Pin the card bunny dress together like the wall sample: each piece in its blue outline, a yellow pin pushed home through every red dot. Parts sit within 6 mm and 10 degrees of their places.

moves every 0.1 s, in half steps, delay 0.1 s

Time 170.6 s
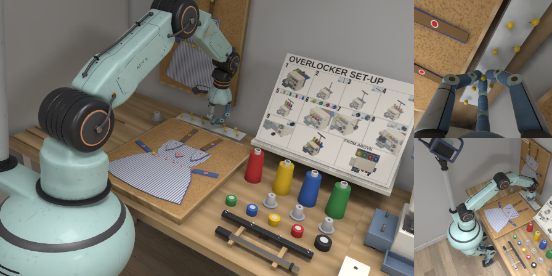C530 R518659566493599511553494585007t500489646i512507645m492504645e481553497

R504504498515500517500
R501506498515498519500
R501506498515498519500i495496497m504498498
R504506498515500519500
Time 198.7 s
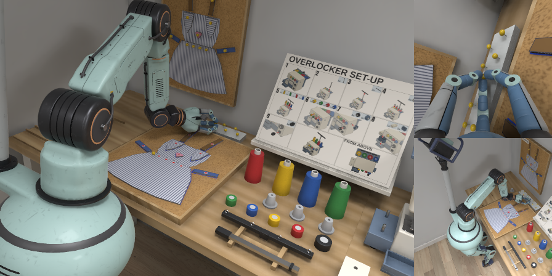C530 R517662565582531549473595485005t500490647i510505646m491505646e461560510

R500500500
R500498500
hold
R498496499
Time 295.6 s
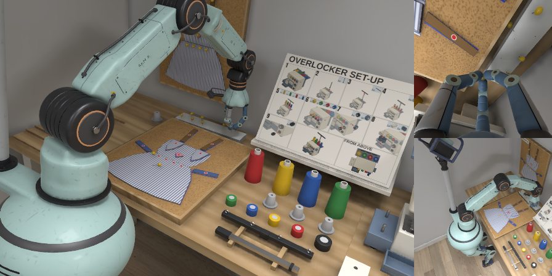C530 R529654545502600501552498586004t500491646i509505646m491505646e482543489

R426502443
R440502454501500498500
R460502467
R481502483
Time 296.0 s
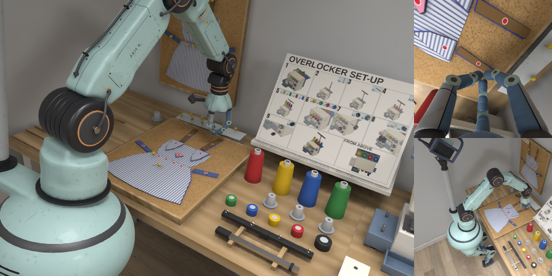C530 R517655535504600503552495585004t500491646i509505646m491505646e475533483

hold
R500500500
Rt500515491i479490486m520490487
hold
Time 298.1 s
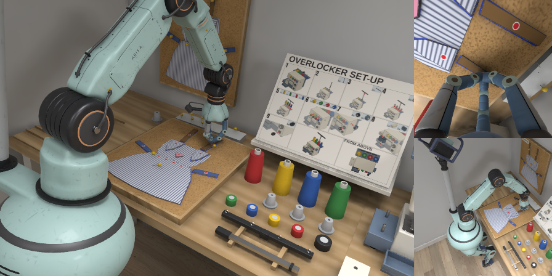C530 R516662534503600504552496585000t500493644i504502643m495505644e477536485

Rt500502501i500500502m501497501
Ri498499499m503498499
Rt500510495i489493493m512493493
Rt500516490i481489486m519489486
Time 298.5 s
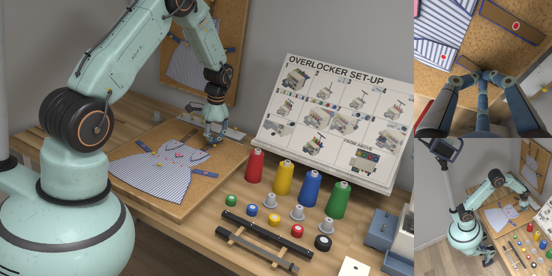C530 R516662534503600504552496585000t500492647i506504647m493504647e477536485

Rt500519488i478487483m522487483
Rt500514492i484490489m516491489
Rt500506497i493496496m507496496
Rt500502498i497498498m503498498
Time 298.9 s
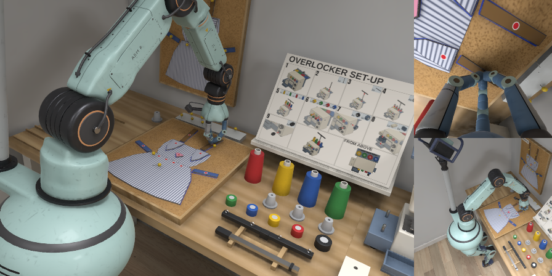C530 R516662534503600504552496585000t500493647i505503646m494503646e477536485

R500492500t500500499i499500499m501499499
R500480500t500494499i505503499m496502499
R500472500t500490500i510506500m491505500
R500470500t500489500i510507501m490505500
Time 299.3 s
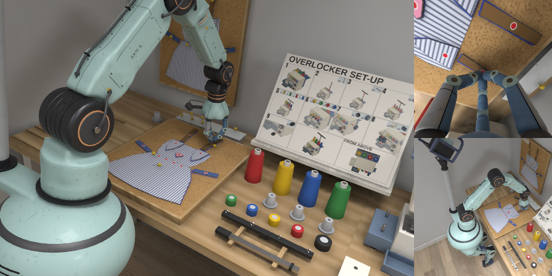C530 R516659534503600504552496585006t500488646i509506646m490505646e476534484

R500478500t500493500i508505501
Rt500497500m496502500
Ri501500500m499501500
R500500500
Rt500501500m501500500
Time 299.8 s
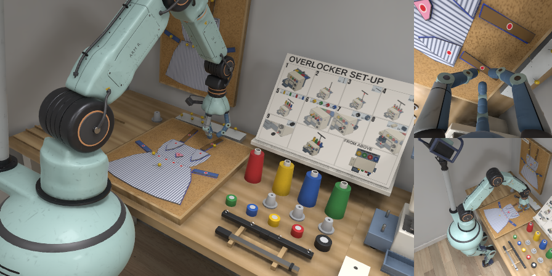C530 R516656534503600504552496585022t500481646i516510647m483509646e475533483

Ri500499500
hold
R496500515
R491502538
R486504560499500502500
R483504575496500502500
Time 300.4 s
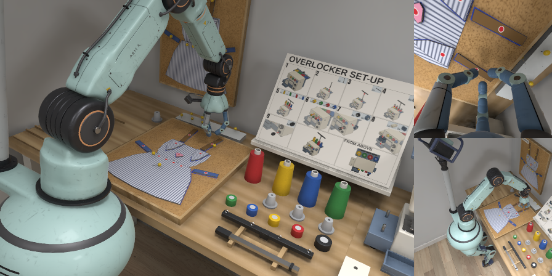C530 R514656542502600503552496585021t500482646i516509647m484509646e475536487

R481504581
R481504581499500502500
R481504581
R482504582499498502500
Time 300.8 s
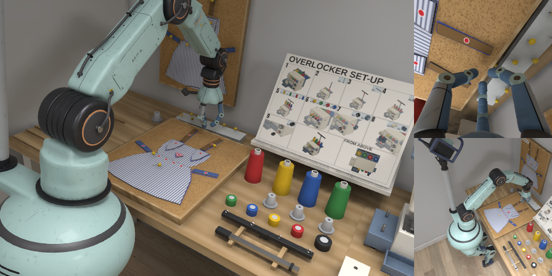C530 R510657559501600501553499585021t500482646i516509647m484509646e474546496

R484502573499498502500
R487502556
R491502531
hold
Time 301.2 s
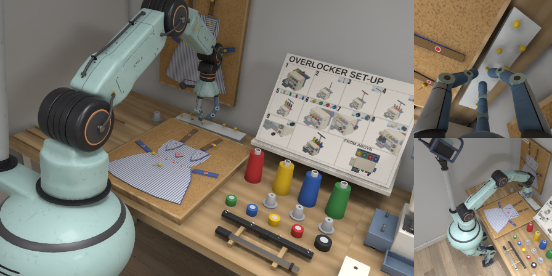C530 R507657571500600500552500586021t500482646i516509647m484509646e473554502

R500500503
hold
R500500500
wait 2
R500508500
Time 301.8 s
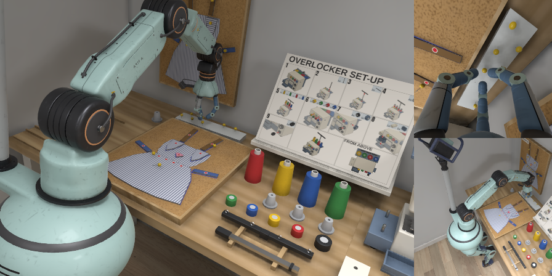C530 R507657572500600500552500586021t500482646i516509647m484509646e473554502

R502520501
R500526503
R500524503
R500518500
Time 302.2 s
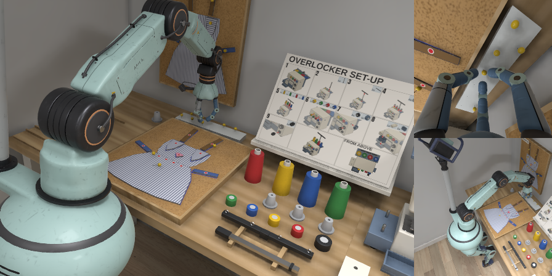C530 R507662572500600500552500586021t500482646i516509647m484509646e473557504

R500510500
hold
hold
hold
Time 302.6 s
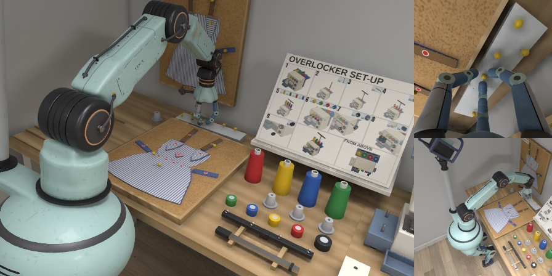C530 R507664572500600500552500586021t500482646i516509647m484509646e473558504

Rt500504500i496498500m504498500
hold
Rt500504500i496498500
Rt500504500i495497500m504498500
Rt500504500m504498500
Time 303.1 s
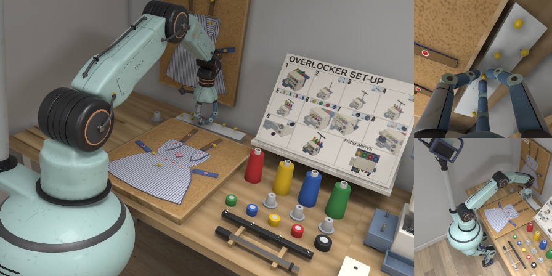C530 R507664572500600500552500586012t500486646i512507647m488507646e473558504

Rt500504500i495497500
Rt500504500i499500499m500501500
Rt500502500
Rt500504498i492496496m508496496
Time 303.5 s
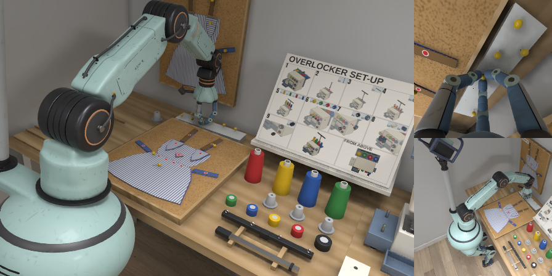C530 R507663572500600500552500586008t500490647i511506647m488507647e473558504

Rt500509494i484490490m517490490
Rt500515490i477487484m523486484
Ri478488486m521488486
Rt500514492i480490487m520490487
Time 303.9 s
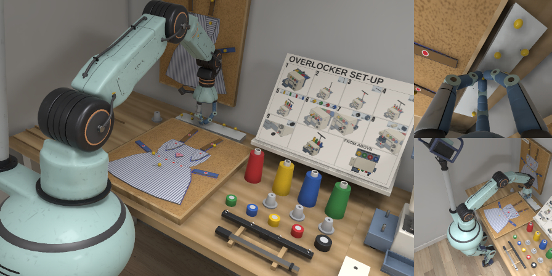C530 R507664572500600500552500586003t500491645i509504646m490504646e473558504

Rt500509495i485493491m515493491
hold
hold
Rt500506497i490496495m510495495
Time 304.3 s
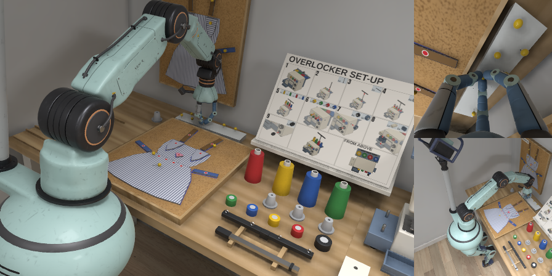C530 R507663572500600500552500586004t500490646i509504646m490504646e473558504

Rt500502499i497499499m503499499
Rt500499500i501501500m499501500
Rt500497500i503502500m497502500
Rt500496499i503502499m497502499
Rt500497500
Rt500498500i503502500m498501500
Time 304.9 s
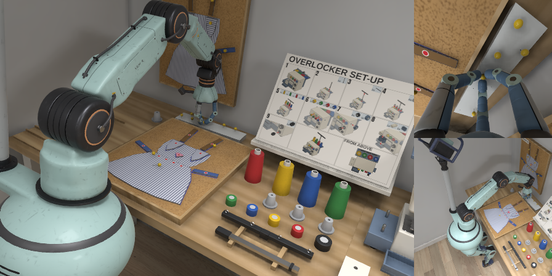C530 R507664572500600500552500586012t500487645i512506646m487506646e473558504

Rt500498501m499501501
Rt500498501m499501501
R502502501t500498501
Ri500501500m500501500
Rt500499500i500501500
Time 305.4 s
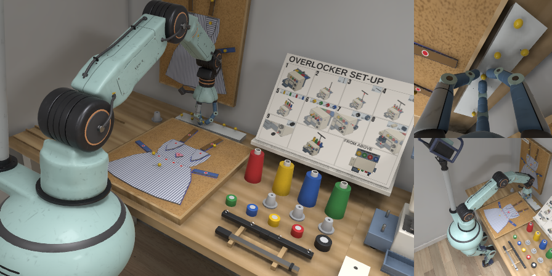C530 R507664572500600500552500586016t500484646i514508646m486507647e473558504

Rt500499500
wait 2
Rt500505500i496498500m504498500
hold
Rm504498500
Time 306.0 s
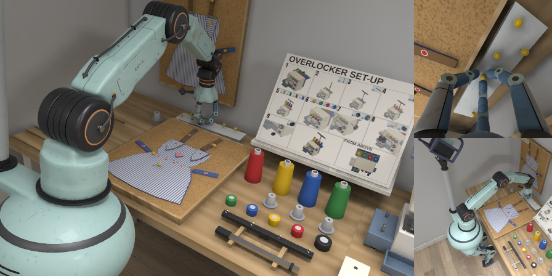C530 R507664572500600500552500586012t500487646i512507646m488507647e473558504

Rt500505500i496498500m504497500
Rt500505500i496497500m501500500
Rt500502499i496498498m504498498
Rt500506496i490495494m511494494
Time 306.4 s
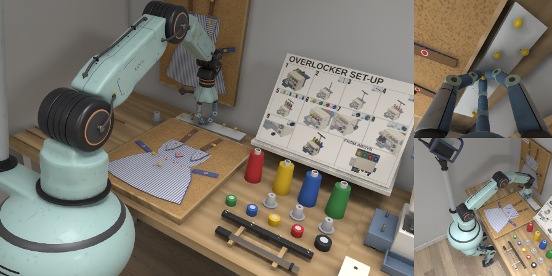C530 R507664572500600500552500586007t500490647i511506647m489506647e473558504

Rt500509494i486493491m516491490
Rm515492491
Rt500509495i486494491m515493490
Ri485494490m516494490
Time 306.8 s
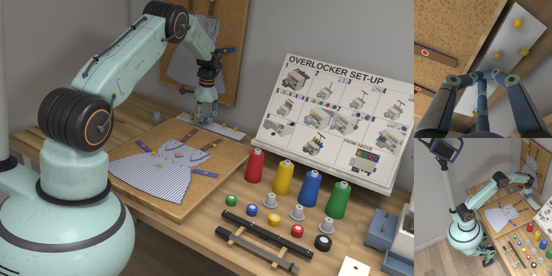C530 R507663572500600500552500586003t500492645i509504645m491503645e473558504

R500504500499500502500i485494491m515495491
Rt500503498i493496496m508497496
R498510499t500499500i498498499m503499499
hold
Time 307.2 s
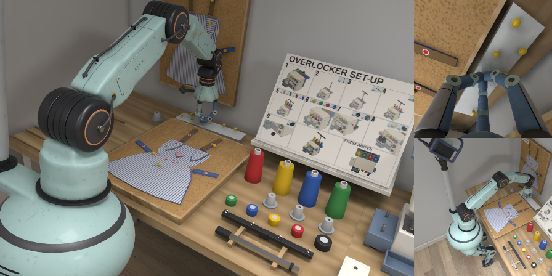C530 R507663573500600500552500586000t500493644i507504644m493504644e473558504

Rm502499499
R498504499t500497501i501500500m499501500
R498502499t500492503i506503502m494504502
Rt500490503i509505503m492505503
